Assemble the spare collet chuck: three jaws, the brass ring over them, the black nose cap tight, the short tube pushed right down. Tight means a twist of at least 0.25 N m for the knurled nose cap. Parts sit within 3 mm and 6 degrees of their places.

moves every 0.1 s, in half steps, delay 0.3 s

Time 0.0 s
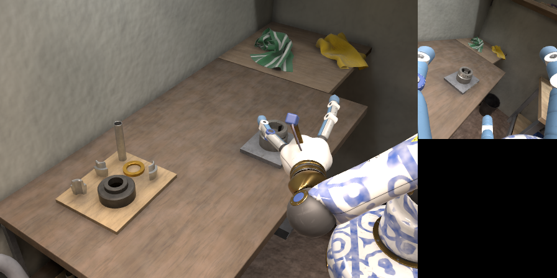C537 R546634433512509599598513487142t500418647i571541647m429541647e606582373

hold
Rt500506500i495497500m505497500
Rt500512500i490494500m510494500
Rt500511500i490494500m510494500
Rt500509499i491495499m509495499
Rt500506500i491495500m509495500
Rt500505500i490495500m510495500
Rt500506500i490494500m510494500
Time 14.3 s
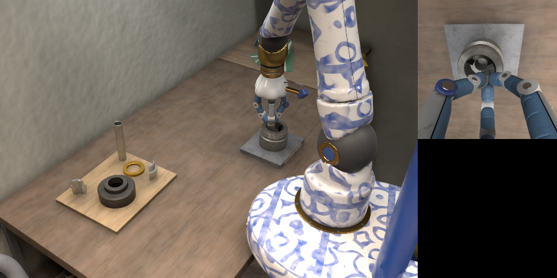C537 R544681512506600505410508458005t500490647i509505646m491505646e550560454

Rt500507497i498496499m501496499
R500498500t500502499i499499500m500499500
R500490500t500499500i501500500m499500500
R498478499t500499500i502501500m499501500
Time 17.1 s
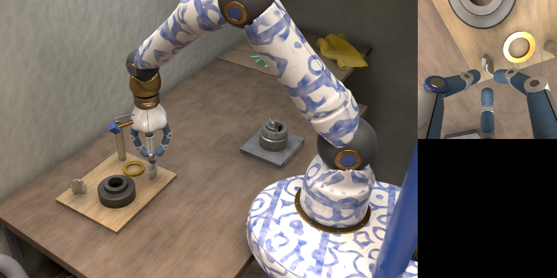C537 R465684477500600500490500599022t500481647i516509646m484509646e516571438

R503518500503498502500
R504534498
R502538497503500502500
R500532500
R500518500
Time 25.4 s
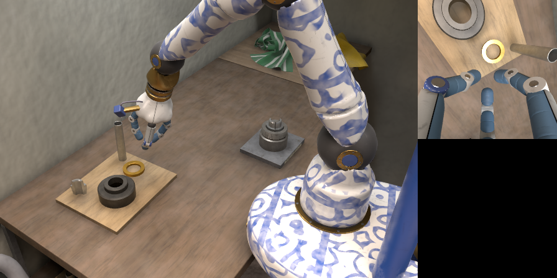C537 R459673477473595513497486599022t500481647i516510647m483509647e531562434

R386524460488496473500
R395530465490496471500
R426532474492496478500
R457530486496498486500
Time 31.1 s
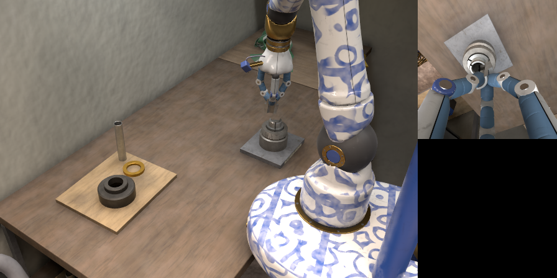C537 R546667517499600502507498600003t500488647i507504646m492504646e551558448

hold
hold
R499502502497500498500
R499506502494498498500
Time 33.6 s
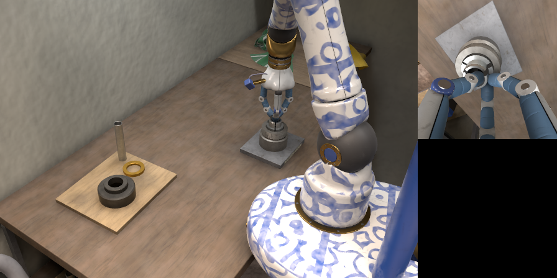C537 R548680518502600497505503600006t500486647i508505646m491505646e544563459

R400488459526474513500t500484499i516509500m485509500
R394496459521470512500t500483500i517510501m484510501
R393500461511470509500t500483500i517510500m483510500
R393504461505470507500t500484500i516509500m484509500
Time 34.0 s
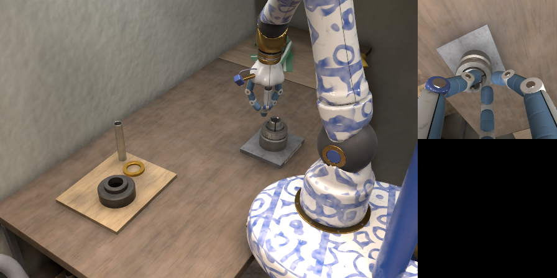C537 R536672514497600509494491599020t500480647i515509646m485508646e549558447

R393508461503472505500t500490500
R393510461503472505500
R395512462502470504500
R393514464502470504500
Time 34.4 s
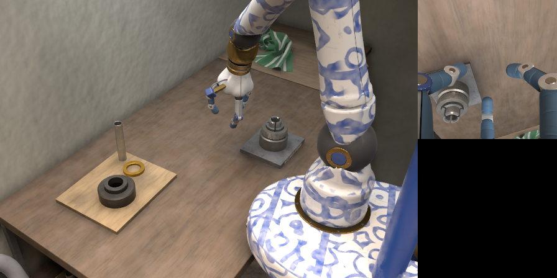C537 R512672505488598517473480594065t500458647i534520647m466520646e548557441

R392518463502472504500
R395522462500472503500
R393526464495472493500e422538505
R394532467490472484500
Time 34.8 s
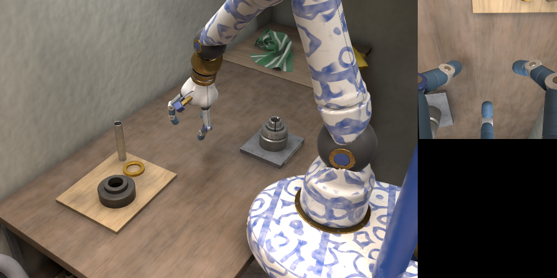C537 R487675497482597516454477586076t500454647i540523647m460523646e539560441

R400540469486474476500
R414546473484478472500
R441546481489484478500
R469538491495492491500
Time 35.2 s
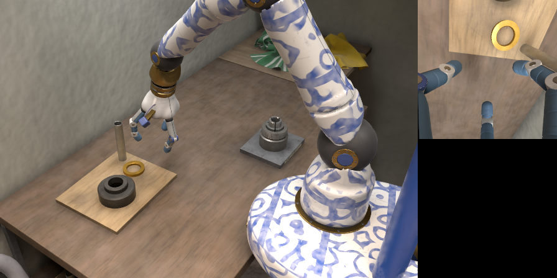C537 R464680489485598509436483575076t500454647i540523646m460523646e522568442

R490520497
hold
hold
R503500500500500500500
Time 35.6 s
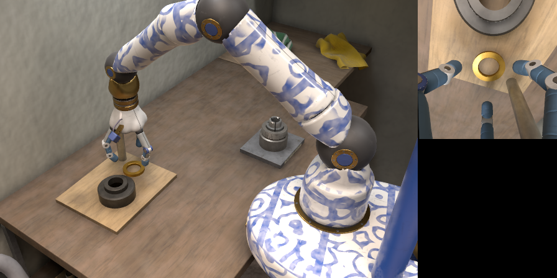C537 R451690484500600500426500567077t500454647i540523646m460523646e507582446

R503502500
R503518500502500501500
R506534499503500502500
R504536498
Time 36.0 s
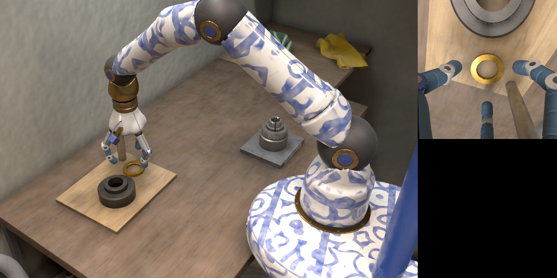C537 R450691484500600500426500567077t500454647i540523646m460523646e506583446

R503532500
R500520500
R500506500
hold
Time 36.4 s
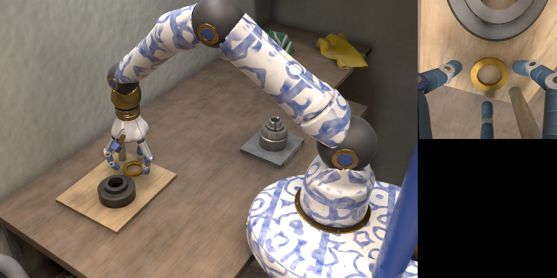C537 R451697484499600501426499567077t500454647i540523646m460523646e505585446

hold
Rt500503500i498499500m503499500
Rt500505500i496498500m504498500
Rt500505500m504498500
Rt500505500i496498500m504498500
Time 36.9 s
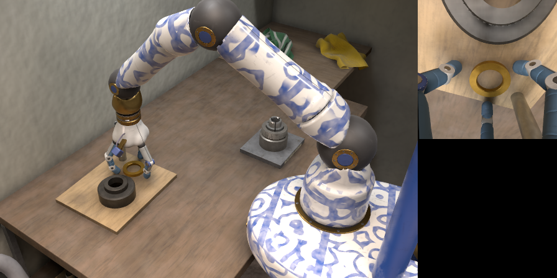C537 R451699484499600501426498567076t500454647i540523646m460523646e504586447

Rt500505500i496497500m504498500
Rt500505500i496497500m504498500
Rt500505500i496497500m504498500
Rt500505500i496498500m504498500
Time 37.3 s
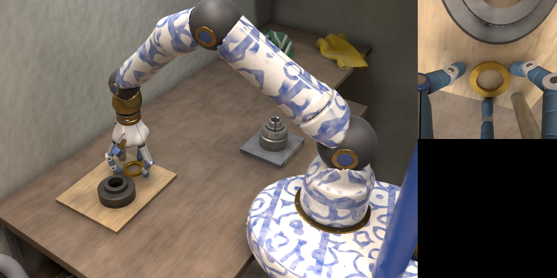C537 R451699484499600501426498567066t500460647i536521647m464521646e504586447

Rt500505500i495498500m504498500
Rt500505500i495498500m504498500
Rt500501500i499500500m500499500
Rt500511496i485492495m514492495
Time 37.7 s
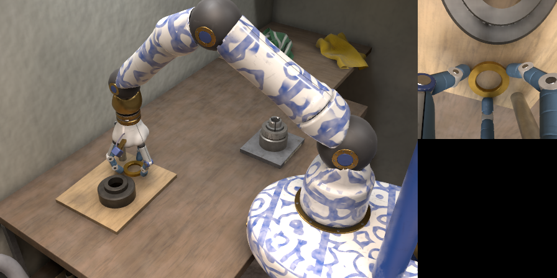C537 R451699484499600501426498567056t500466647i532518647m468518646e504586447

Rt500522491i472484487m527484488
Rt500529486i464479479m536480480
R501502498t500521491i472484485m527484486
R500496500t500521490i472484484m528484485
R503484500t500522489i471483483m529484484
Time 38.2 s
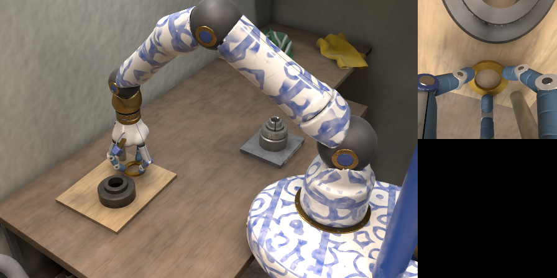C537 R451699484499600501426498567042t500473645i526515645m474515645e504586447

R508460503t500523489i470482483m530484483
R518442506t500524489i470482482m531483482
R546434513500504500500
R572434522500506500500
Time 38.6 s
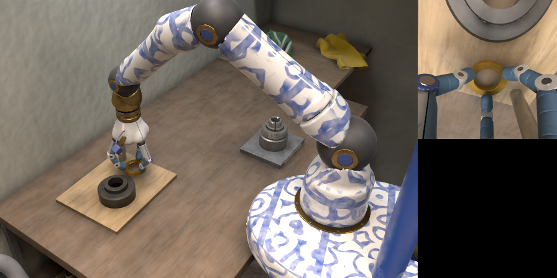C537 R452696484499600501426498567042t500473645i526515645m473514645e505585446

R589442527498508499500
R599454530498508499500
R605464532498508499500
R608470532498510499500
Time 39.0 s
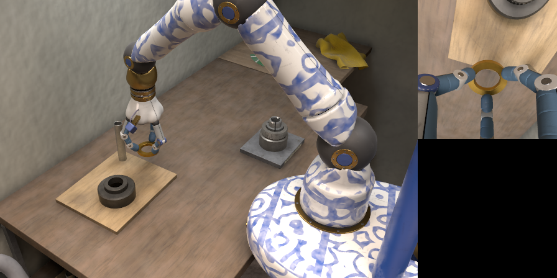C537 R463682487498600502428498569042t500473645i525515645m473515645e515574445

R609476533500510497500
R608480532500508497500
R609484533498508499500
R611488534498510499500
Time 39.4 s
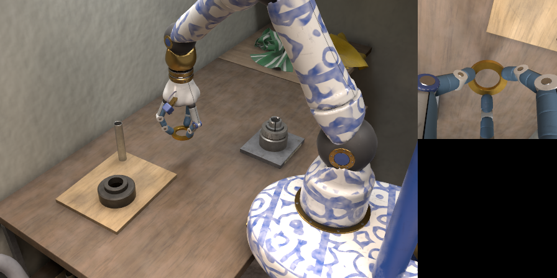C537 R486675494498600501433498574042t500473645i525515645m473515645e529565445

R611492534500510497500
R608494535500508497500
R608496535498508499500
R611500534498510499500
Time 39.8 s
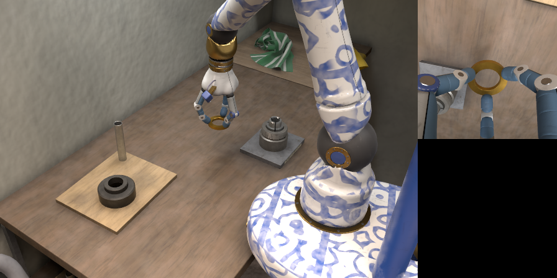C537 R511672501499600500438499578042t500473645i525515645m473515645e542559445

R602504532501510498500
R593510528501508498500
R568514521500506497500
R544518515
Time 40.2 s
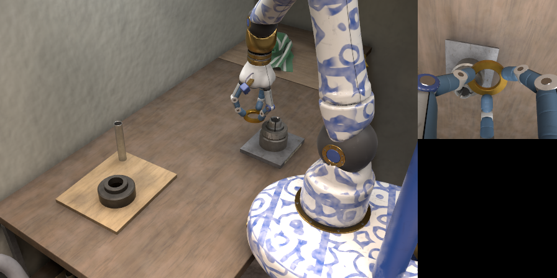C537 R535672509499600500443499582042t500473645i525515645m473515645e550558447

R519512508
R506502502
hold
hold
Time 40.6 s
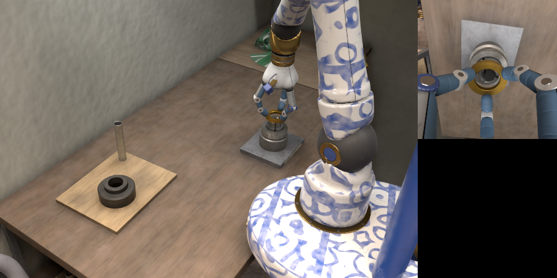C537 R548675512500600500446500584042t500473645i525515645m473515645e552558451

R496502502503500500500
R493506502504500501500
R494508501504500501500
R497512500
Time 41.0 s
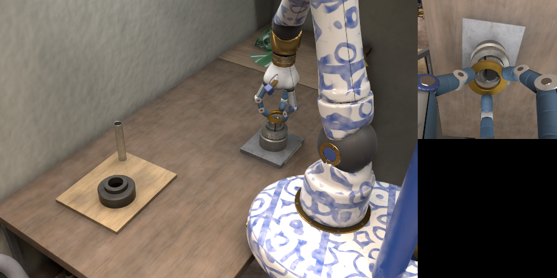C537 R548675513500600500446500584042t500473645i525515645m473515645e552559452

R500516500
R500518500
R500518500
R500514500
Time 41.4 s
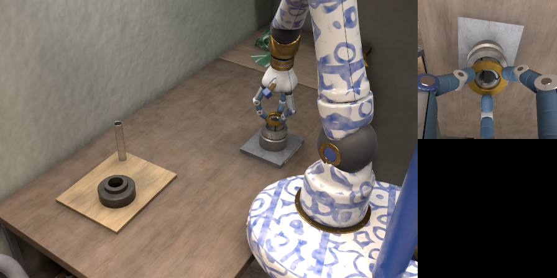C537 R547678513500600503446498584042t500473645i525515645m473515645e551559452

R500508500
hold
hold
hold
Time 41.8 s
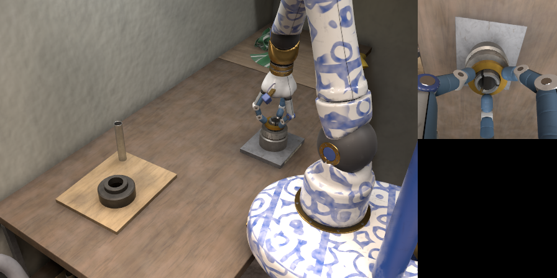C537 R547681513500600503446498584042t500473645i525515645m473515645e549560455

R500500500500502500500t500519492i474484486m527485486
Rt500498500i494496498m507497498
Rt500472502i520511502m481512502
R500496500t500466502i530517501m471518501
R500488500t500462500i533519500m468519500
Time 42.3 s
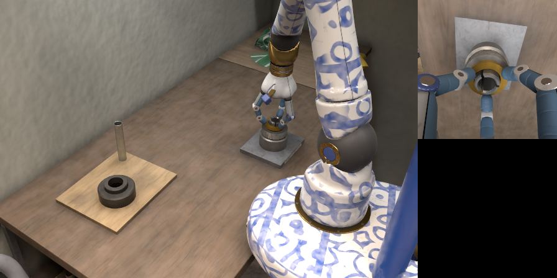C537 R547681513500600503447498585042t500473645i526515645m473514645e549560455

R499474502500498500500t500483499i517510499m483510499
R491460495502494501500t500495499i505503499m495503499
R477454487504488501500
R450462470513474503500
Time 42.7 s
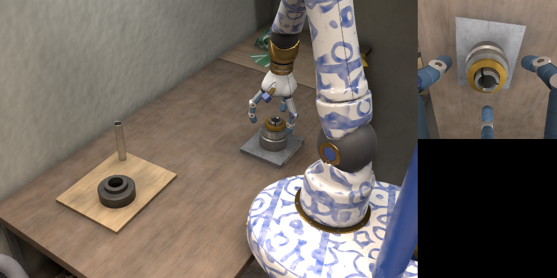C537 R547679513500600503447498585109t500436647i554531647m446531647e550560454

R422474456521460506500t500501500
R407486447521450506500
R400494446518446506500
R398498445512446504500
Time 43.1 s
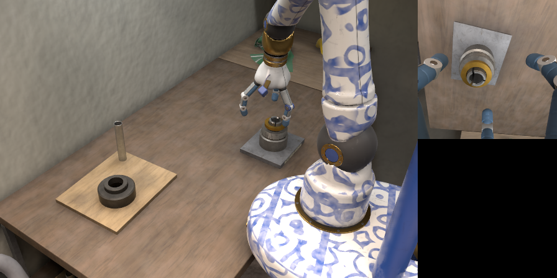C537 R539671509497599510435491575112t500436646i555532647m445532646e555556445

R400500446506448502500
R399502448504448501500
R397504446503446500500
R397508446503446500500
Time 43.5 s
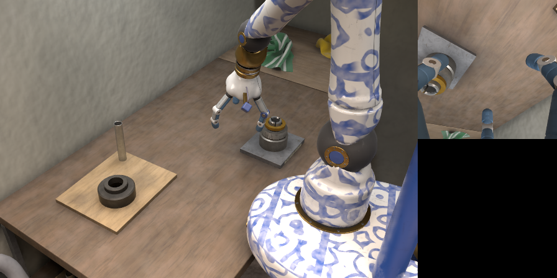C537 R517669497488598519411481542112t500436646i555532647m445532646e559554436

R399510448504448501500
R399512448504448501500
R399514448504448501500
R397516449504448501500
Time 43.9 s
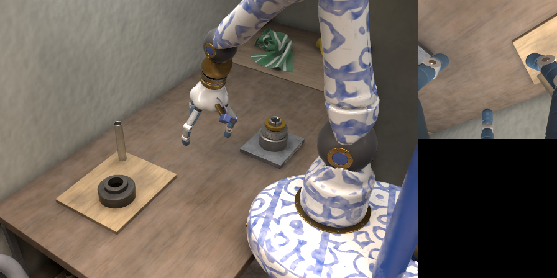C537 R493671486482597516402482504112t500436646i555532647m445532646e552555436

R397518449502448497500
R396524448499446489500
R397528449496448479500e406550512
R402534453493452474500
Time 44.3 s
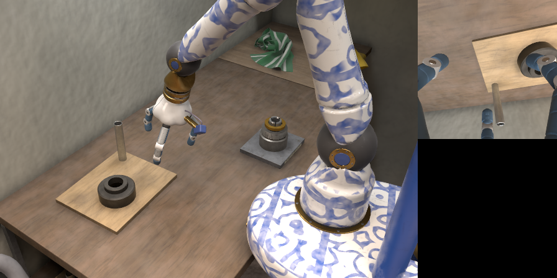C537 R471674474478597513408483465112t500436646i555532647m445532646e540558438

R413538459492458471500
R441538474493472479500
R468534485495484491500
R489520494
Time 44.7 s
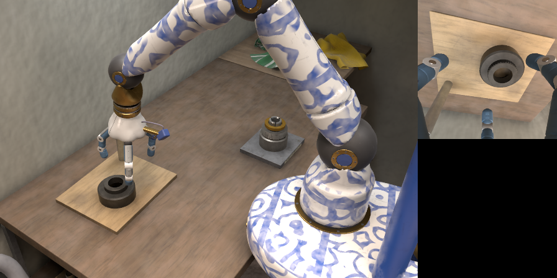C537 R449680463492600503426496433112t500436646i555532647m445532646e520569441

R497506498500498500500
hold
hold
R500516500500500503500
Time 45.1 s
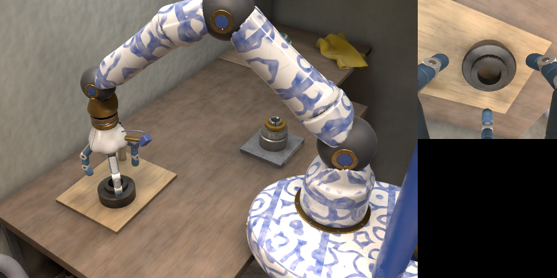C537 R443686460500600500433500426112t500436646i555532647m445532646e509579443

R501532498501500506500
R501540498
R501538498
R501532498
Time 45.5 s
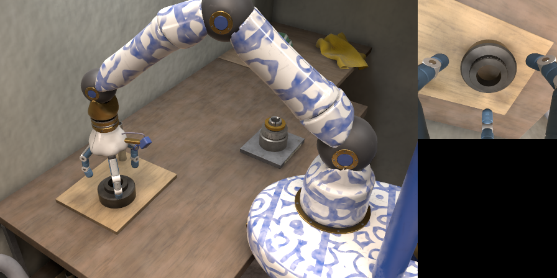C537 R443689460499600500434500425112t500436646i555532647m445532646e508580443

R500526500
R502514501
hold
hold
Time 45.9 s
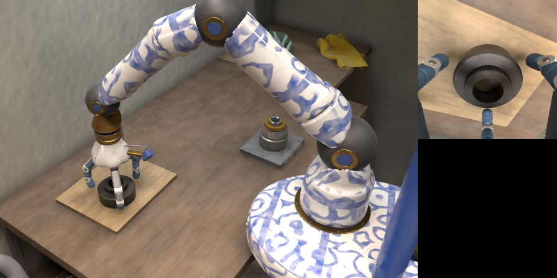C537 R443696459498600500433499425112t500436646i555532647m445532646e506583444

hold
Rt500503500i497499500m503498500
Rt500505500i496498500m505497500
Ri495497500m505497500
Rt500503500i496497500m505497500
Ri496497500m505497500
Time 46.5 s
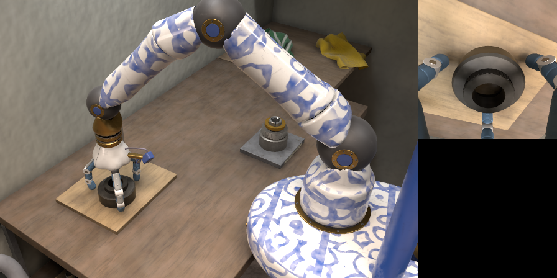C537 R443698460498600500433499425109t500438646i554531647m446531646e505583444

Rt500502500i495497500m505497500
Rt500503500i495498500m505497500
Rt500504500i495498500m505497500
Rt500504500i499500500m505497500
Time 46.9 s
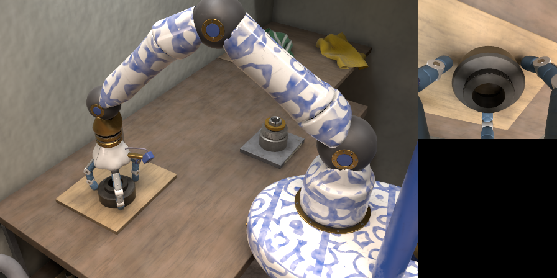C537 R443698460498600500433499425098t500441646i549528646m452528646e505583444

Rt500504500m501500500
R500500500t500503500
Rt500504500
Rt500505500
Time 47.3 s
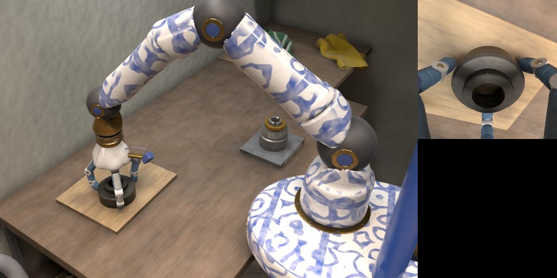C537 R443698460498600500433499425090t500446646i547527646m456525646e505583444

Ri494497500m506497500
Rt500512499i483490498m517490498
Rt500521497i472483495m528484494
R500498500t500524496i469482493m530482492
R500490500i470483493m529483492
R502476501
R506452505
R517430508500498500500
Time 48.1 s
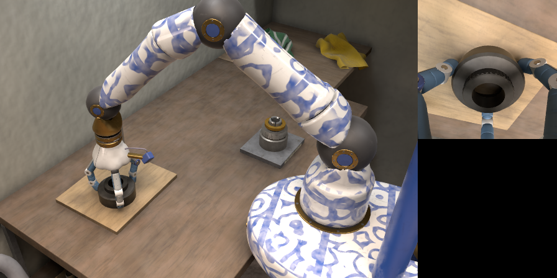C537 R443698460498600500433499425084t500450646i545526646m458524647e505583444

R541412520500492500500
R567410535500486500500
R585422547500482500500
R595438550498480499500
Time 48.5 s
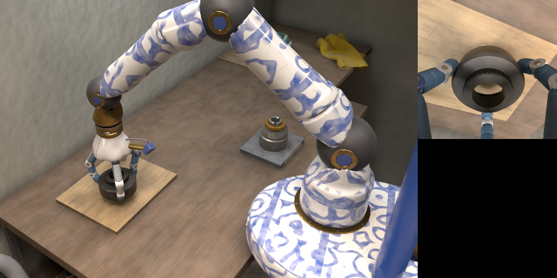C537 R445690460498600500434499425084t500450646i545526647m458524647e510579444

R600450554498480499500
R605458555501480498500
R605466555500480497500
R605472555500480497500i471482493m530484492
